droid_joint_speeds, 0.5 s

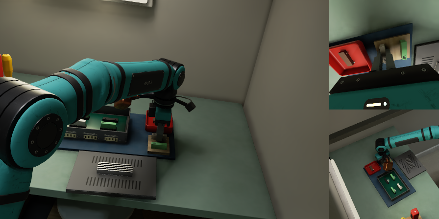R joints 42 25 80 0 75 -119, 684 -558 34, 0 0 -100, -97 23 0, 11. Camera -189 -276 653, 83 -27 -49, -24 -96 12

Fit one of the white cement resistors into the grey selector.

[-0.02, -0.03, -0.14, 0.00, 0.17, 0.02, 1.00]
